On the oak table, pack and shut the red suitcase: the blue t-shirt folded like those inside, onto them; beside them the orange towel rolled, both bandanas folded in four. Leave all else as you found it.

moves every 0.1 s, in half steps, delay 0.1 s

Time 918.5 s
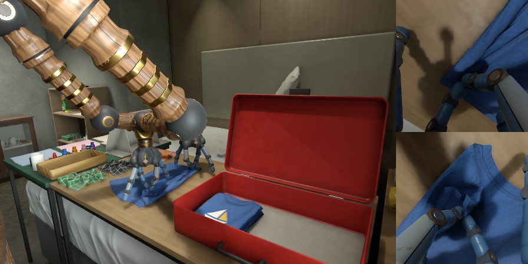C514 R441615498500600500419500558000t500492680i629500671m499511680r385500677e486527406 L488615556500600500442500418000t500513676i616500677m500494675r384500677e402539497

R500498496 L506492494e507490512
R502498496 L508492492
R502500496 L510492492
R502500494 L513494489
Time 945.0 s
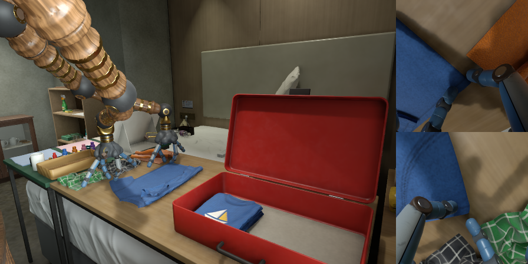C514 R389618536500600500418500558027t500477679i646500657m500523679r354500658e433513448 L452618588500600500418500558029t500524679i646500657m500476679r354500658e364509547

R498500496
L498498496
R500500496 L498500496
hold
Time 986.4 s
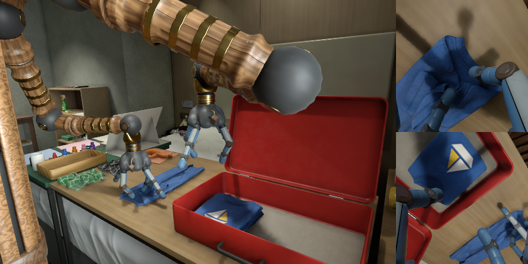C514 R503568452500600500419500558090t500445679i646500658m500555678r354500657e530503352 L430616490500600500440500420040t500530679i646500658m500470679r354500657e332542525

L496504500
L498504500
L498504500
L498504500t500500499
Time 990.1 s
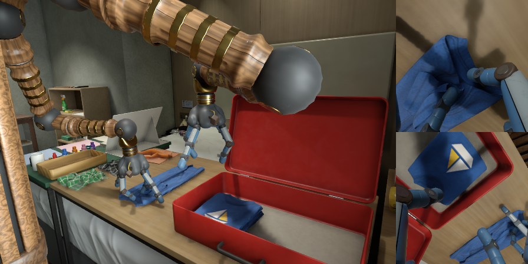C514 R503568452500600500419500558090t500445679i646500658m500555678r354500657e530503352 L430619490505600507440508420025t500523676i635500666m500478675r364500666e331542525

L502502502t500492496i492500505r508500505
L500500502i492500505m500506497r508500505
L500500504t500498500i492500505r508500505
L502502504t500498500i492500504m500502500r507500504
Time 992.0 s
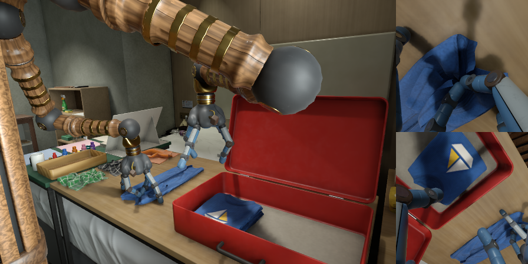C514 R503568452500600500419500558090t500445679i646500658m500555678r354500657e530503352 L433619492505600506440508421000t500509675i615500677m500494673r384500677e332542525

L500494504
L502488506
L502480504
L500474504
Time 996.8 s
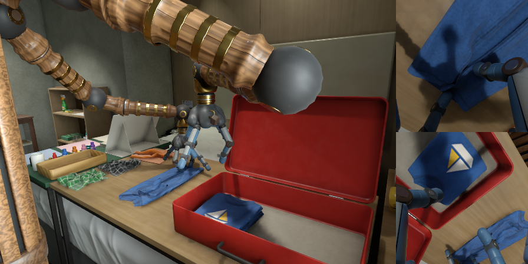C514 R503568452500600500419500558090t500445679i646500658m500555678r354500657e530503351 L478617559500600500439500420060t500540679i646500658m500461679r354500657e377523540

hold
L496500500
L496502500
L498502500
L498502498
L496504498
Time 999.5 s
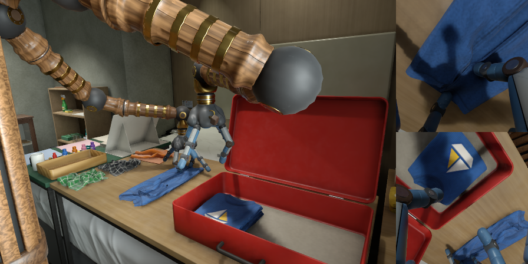C514 R503568452500600500419500558090t500445679i646500658m500555678r354500657e530503351 L478618559500600500439500420058t500538679i646500658m500461679r354500657e377524540

L492502494t500495500m500505500
L492502494m500504500
L492504494t500496500m500504500
L494504494t500496500m500504500
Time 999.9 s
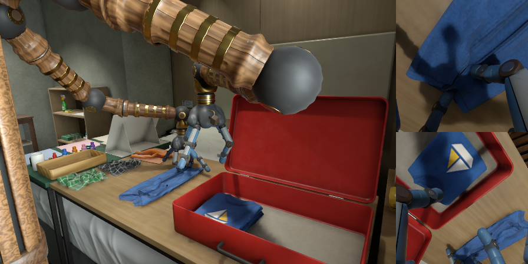C514 R503568452500600500419500558090t500445679i646500658m500555678r354500657e530503351 L477618558500600500440500420047t500533679i646500658m500466678r354500657e376525539

L494502494t500496500m500504500
L492502494t500496500
L492504496t500496500m500504500
L494504496t500496501m500503501
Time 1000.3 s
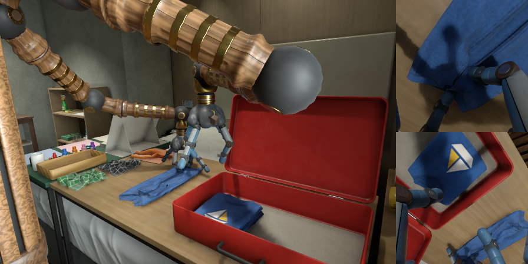C514 R503568452500600500419500558090t500445679i646500658m500555678r354500657e530503351 L476619557500600500439500420038t500528678i646500658m500471678r354500657e375525539

L494504494t500496501m500503501
L492504494t500495500m500504501
L492506494t500494499m500504500
L492506494t500495500m500505500
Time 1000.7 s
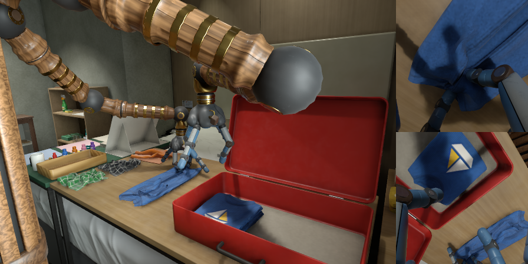C514 R503568452500600500419500558090t500445679i646500658m500555678r354500657e530503351 L475618556500600500439500420028t500522679i646500658m500475679r354500657e374526539

L492504494t500495500m500505500
L492504494t500496500
L492504494t500495500m500504500
L492504494t500495500m500504500
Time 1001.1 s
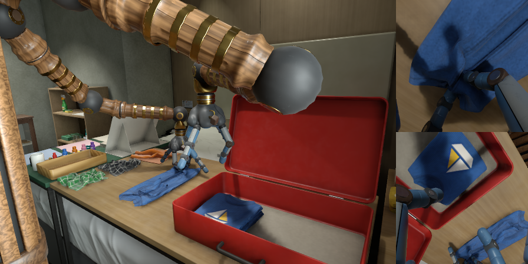C514 R503568452500600500419500558090t500445679i646500658m500555678r354500657e530503351 L474618555500600500439500420017t500516679i646500658m500480679r354500657e373526539

L494504494t500495500m500505500
L494504494t500495500m500504500
Lt500495500m500505500
L496504498t500494500m500500499
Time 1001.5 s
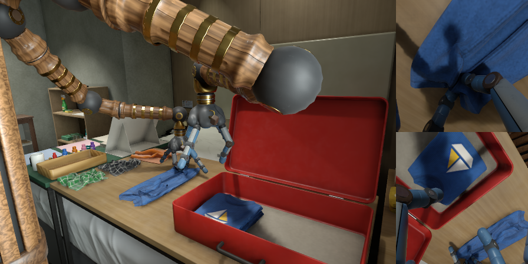C514 R503568452500600500419500558090t500445679i646500658m500555678r354500657e530503351 L474618554501600500439501420008t500511679i646500658m500483679r354500657e372527539

Lt500494497m500509496r501500501
L496504500t500486491i496500503m500521489r504500503
Lt500481486i492500506m500531481r507500506
Lt500479486i492500506m500531480r508500506
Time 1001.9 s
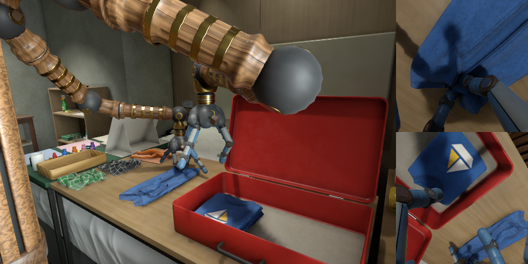C514 R503568452500600500419500558090t500445679i646500658m500555678r354500657e530503351 L474618554500600500439500420004t500508679i643500660m500484679r357500659e372527539

Li492500506r508500506
Li492500506r508500506
Li492500505r508500505
Li492500505r508500505
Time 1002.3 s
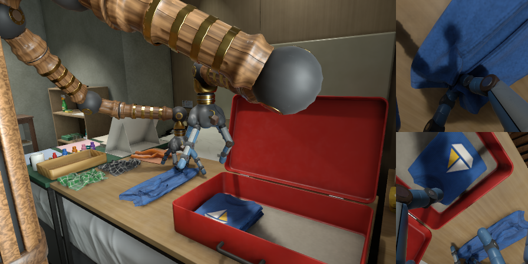C514 R503568452500600500419500558090t500445679i646500658m500555678r354500657e530503351 L474618554500600500439500420004t500508679i633500668m500485679r367500667e372527539

Li492500505r508500505
Li492500505r507500504
Li491500505r507500504
Lr507500504
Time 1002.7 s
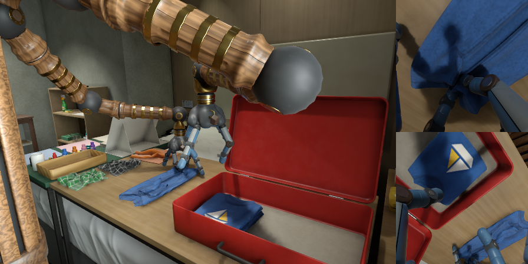C514 R503568452500600500419500558090t500445679i646500658m500555678r354500657e530503351 L474618554500600500439500420004t500508679i623500674m500485679r376500673e372527539

Lr506500503
Li497500501r505500503
hold
hold
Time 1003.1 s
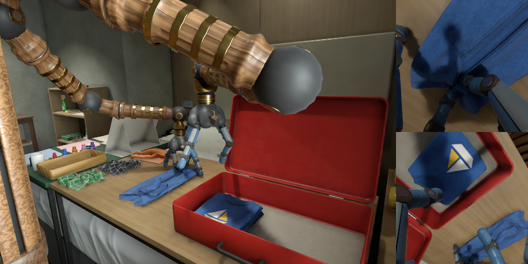C514 R503568452500600500419500558090t500445679i646500658m500555678r354500657e530503351 L474618554500600500439500420004t500508679i617500677m500485679r383500676e372527539

Li499500500
L496498500
L496496498
L496494498
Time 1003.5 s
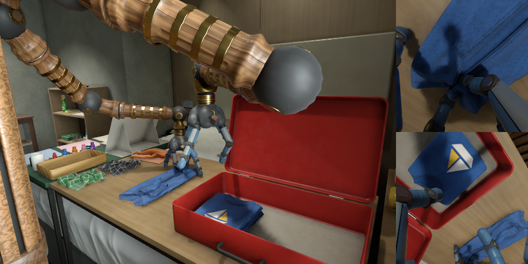C514 R503568452500600500419500558090t500445679i646500658m500555678r354500657e530503351 L474618553500600500439500420004t500508679i615500677m500485679r384500677e372527539

L496488498
L496482498
L496478498
L494476498
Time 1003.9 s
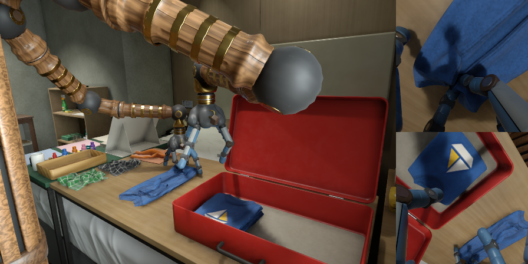C514 R503568452500600500419500558090t500445679i646500658m500555678r354500657e530503351 L473615553500600500439500420004t500508679i615500677m500485679r384500677e371527539

L494476496
L496476496
L496478496
L496478496
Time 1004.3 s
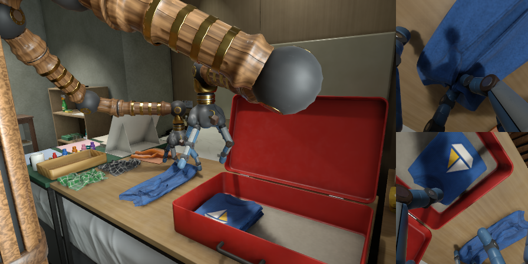C514 R503568452500600500419500558090t500445679i646500658m500555678r354500657e530503351 L473610552500600500439500420004t500508679i615500677m500485679r384500677e369526540

L496480498
L496482498
L496486498
L496492498
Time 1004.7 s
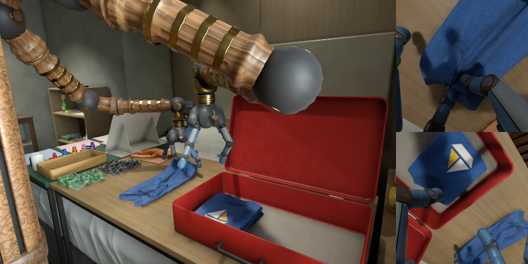C514 R503568452500600500419500558090t500445679i646500658m500555678r354500657e530503351 L473606552500600500439500420004t500508679i615500677m500485679r384500677e369526541

hold
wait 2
L496494498e504492506
L494488496
L492480492502500498500
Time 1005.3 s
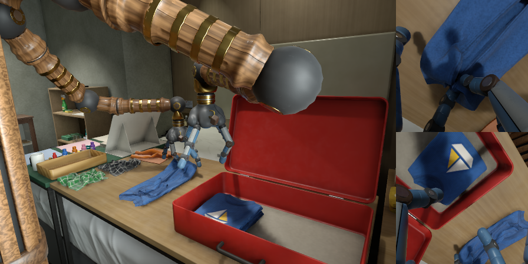C514 R503568452500600500419500558090t500445679i646500658m500555678r354500657e530503351 L472605551500600500439500420004t500508679i615500677m500485679r384500677e368525542

L490476490504500496500
L487472487
L485472483504498498500
L485472481504498496500
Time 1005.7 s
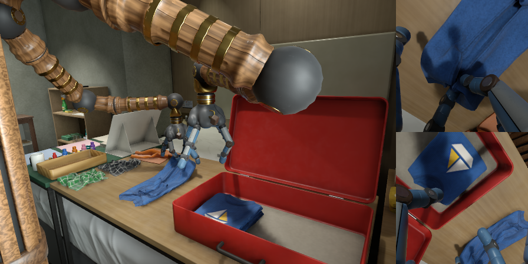C514 R503568452500600500419500558090t500445679i646500658m500555678r354500657e530503351 L471600549502600503440504420004t500508679i615500677m500485679r384500677e364526542

L485474481504500496500
L485476479504500496500
L481478477504500496500e482502501
L479480477504500496500
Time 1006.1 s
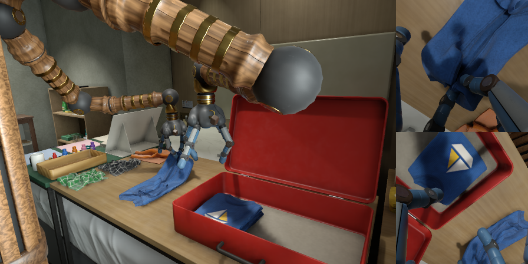C514 R503568452500600500419500558090t500445679i646500658m500555678r354500657e530503351 L468595545506600506440508420004t500508679i615500677m500485679r384500677e359528541

L479482477506500496500
L479484473506500496500
L479484473504500496500
L479486473504500496500
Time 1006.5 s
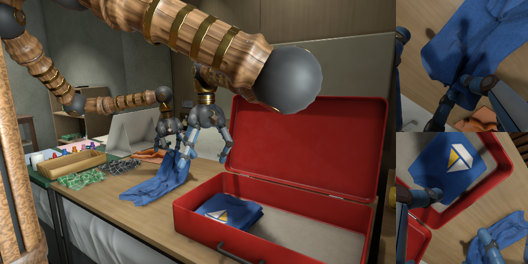C514 R503568452500600500419500558090t500445679i646500658m500555678r354500657e530503351 L464591539509599511441514421004t500508679i615500677m500485679r384500677e353530540

L479488473504500496500
L477490473506500496500e482506495
L477492471506500496500e482506497
L477492471504500496500
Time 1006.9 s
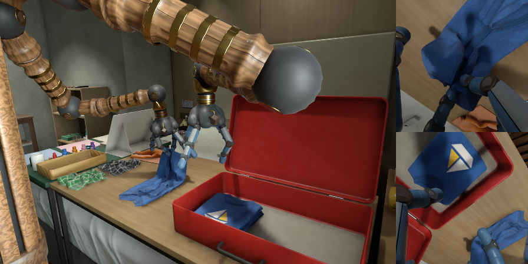C514 R503568452500600500419500558090t500445679i646500658m500555678r354500657e530503351 L460588533512598515441519422004t500508679i615500677m500485679r384500677e348532538

L477494471504500496500
L477496473506500496500
L477498471506500496500
L475500471504500496500
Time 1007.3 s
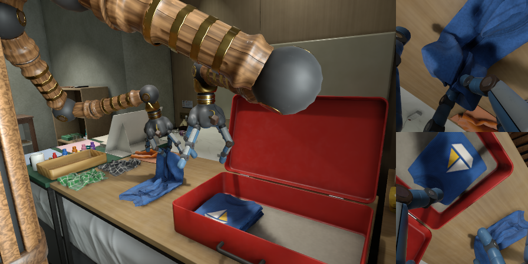C514 R503568452500600500419500558090t500445679i646500658m500555678r354500657e530503351 L455588527515597519442524422004t500508679i615500677m500485679r384500677e343535535

L477504471504500496500
L477506471506500494500e480504493
L477506471506500494500
L477508473506500496500
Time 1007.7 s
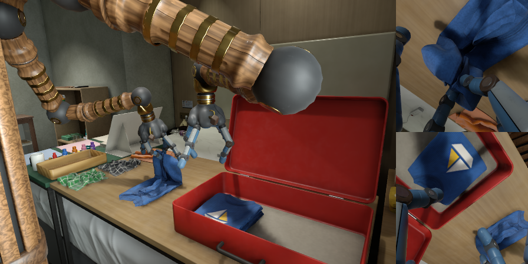C514 R503568452500600500419500558090t500445679i646500658m500555678r354500657e530503351 L451588521519595523443530424004t500508679i615500677m500484679r384500677e337536533

L477510473506500496500
L479510473504500496500
L479512473504500496500
L479512473506500496500
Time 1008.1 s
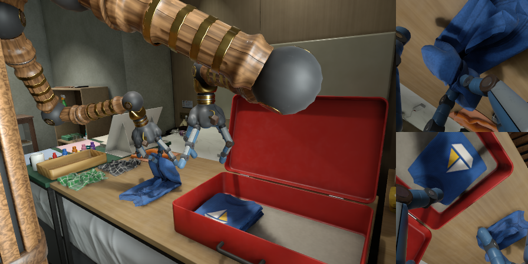C514 R503568452500600500419500558090t500445679i646500658m500555678r354500657e530503351 L447591515522594527444535425004t500507679i615500677m500484679r384500677e333538531

L477512473506500494500
L479516473506500494500
L479518475506500496500
L481518477506500496500
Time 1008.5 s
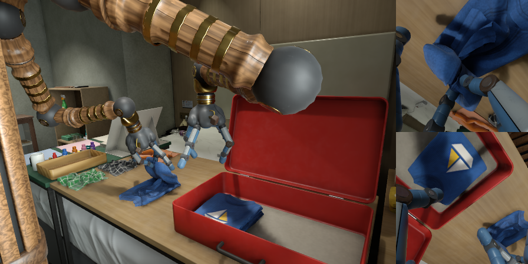C514 R502568452500600500419500558090t500445679i646500658m500555678r354500657e530503351 L443594510526591532445541427004t500507679i615500677m500484680r384500677e330538530

L481520477506500494500
L483522477506500494500
L483522479504500496500m500531479
L485522481504500496500
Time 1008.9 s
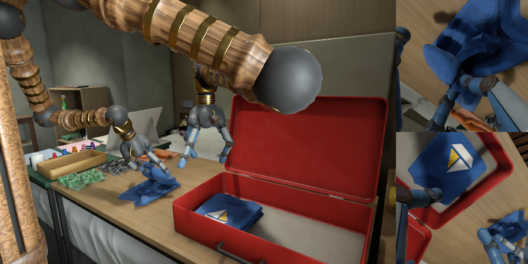C514 R503568452500600500419500558090t500445679i646500658m500555678r354500657e530503352 L439599505529589536447546429004t500507679i615500677m500484680r384500677e327538529

L487520485504500496500
L488516489504500496500
L492510492
hold
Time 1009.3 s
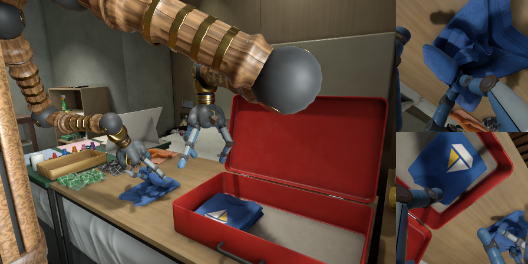C514 R503568452500600500419500558090t500445679i646500658m500555678r354500657e530503352 L437603502531587539448550430004t500507679i615500677m500484680r384500677e326539528

hold
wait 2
L496500500
hold
hold
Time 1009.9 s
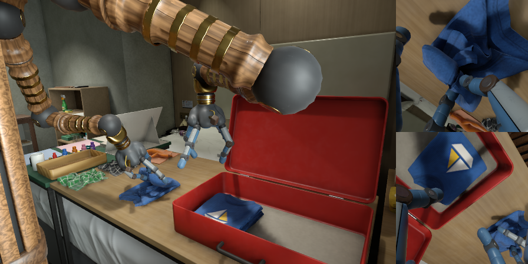C514 R503568452500600500419500558090t500445679i646500658m500555678r354500657e530503352 L437603502531587538448549430004t500507679i615500677m500484680r384500677e326539528

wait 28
L498500498502500498500
L496502498
L494504498502500498500
L494508498502500498500
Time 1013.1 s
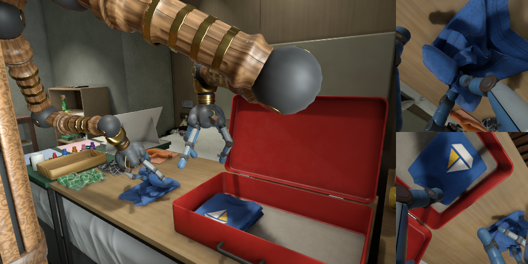C514 R503568452500600500419500558090t500445679i646500658m500555678r354500657e530503352 L437604502532586539449551431004t500507679i615500677m500484680r384500677e326539528

L494510496502500498500
L492510496504500496500
L492508496504500496500
L492508498
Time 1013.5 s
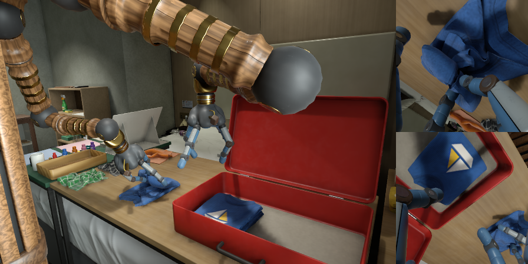C514 R503568452500600500419500558090t500445679i646500658m500555678r354500657e530503352 L436606501534585541450553432004t500507679i615500677m500484680r384500677e325539528

L494506498502500498500
L496504498
hold
hold
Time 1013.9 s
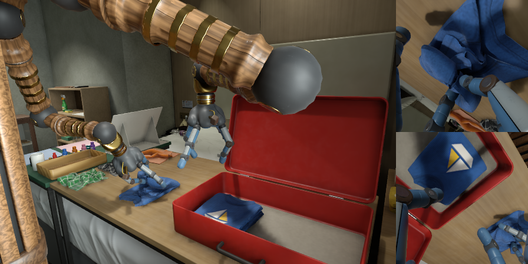C514 R503568452500600500419500558090t500445679i646500658m500555678r354500657e530503352 L435607501534584542450554433004t500507678i615500677m500484680r384500677e325539528

hold
Lt500484489i503500499m500527482r497500498
L496498498t500499495i514500493m500512490r486500492
L496496498t500515500i525500485m500493498r478500487
L496496498t500521501m500486500r479500487
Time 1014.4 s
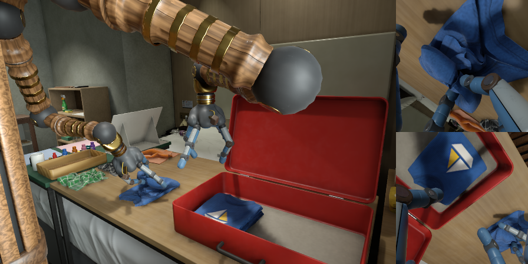C514 R503568452500600500419500558090t500445679i646500658m500555678r354500657e530503352 L435607500534584542450554433008t500512677i629500670m500485676r371500670e325539528

L496496498t500521502i515500489m500483503r485500489
Lt500510501i509500493m500490502r490500492
L496498498t500502500m500497500
L496498498
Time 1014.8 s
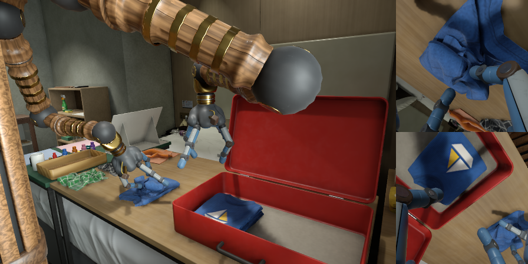C514 R503568452500600500419500558090t500445679i646500658m500555678r354500657e530503352 L435607500534584542450554433042t500531679i646500658m500470679r354500658e325539528

L496496498
L496496498
hold
hold
hold
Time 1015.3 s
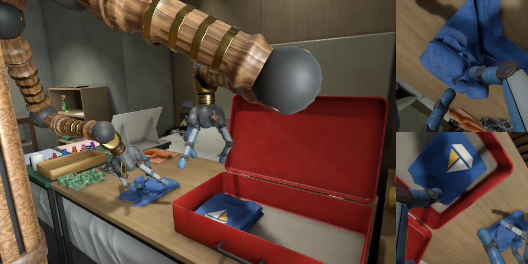C514 R503568452500600500419500558090t500445679i646500658m500555678r354500657e530503352 L434606499534584542450554433040t500530679i646500658m500470678r354500657e324539528

hold
R496502506t500501500 L496490496
R491506514t500507500m500494500 L492478492
R485510523t500512500m500489500 L490462490
R480512533t500510500m500489500 L487452487
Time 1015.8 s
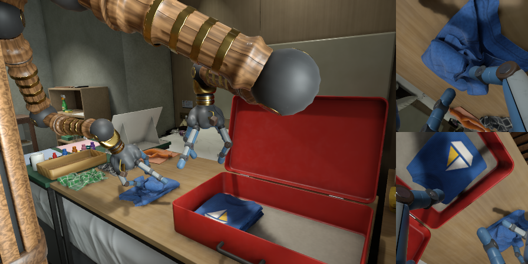C514 R501569455500600500419500558078t500452679i646500658m500550679r354500657e530504355 L434602498534584542450554433040t500530679i646500658m500470678r354500657e324538528

R474516545t500504499i499500500m500495499r501500501 L480454491496500504500
R469520555500502500500t500502500i500500499m500499500r500500501 L474460501492500508500
R465520558t500502500m500498500 L465466516490500510500
R463518558t500508498i501500499m500490497r505500504 L457472530488500509500
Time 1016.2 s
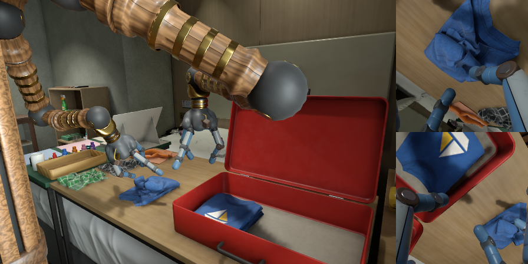C514 R495574466499600499419500559067t500458679i641500662m500544678r354500657e530509369 L428593498531587538448549430040t500530679i646500658m500470678r354500657e321536530

R466516552t500500501i505500495m500501500r501500500 L448478540487500511500
R468514549502502498500t500504499i504500496m500494499r499500499 L448480546488500509500
R472512543t500496501i508500493m500503502r495500496 L450484548490500510500
R472512539 L450486550490500510500
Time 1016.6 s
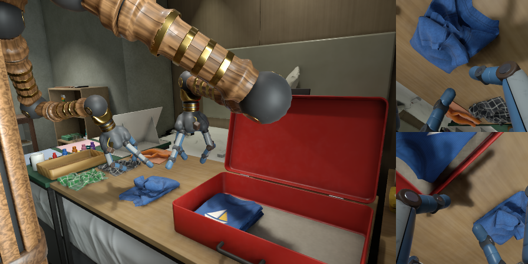C514 R488577477500600499420501560059t500461678i641500662m500539678r359500662e529513382 L417589508524592529444538426040t500530679i646500658m500470678r354500657e308526536

R474512537i505500496r495500496 L452488550490500508500e447446522
R474512537i501500499r497500497 L452490550490500508500
R474512535 L452490552492500508500
R472512533502502500500 L453490554492500508500
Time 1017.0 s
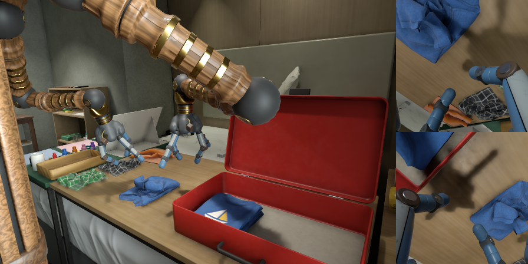C514 R483580486500600499420500560065t500458679i646500658m500542679r355500658e527516392 L406586519519596522442529424040t500530679i646500658m500470678r354500657e296514540

R472514533 L455490554490498510500
R472516535 L455490554490498510500
R470516539 L457488554492500508500
R468518539 L457488556492500508500
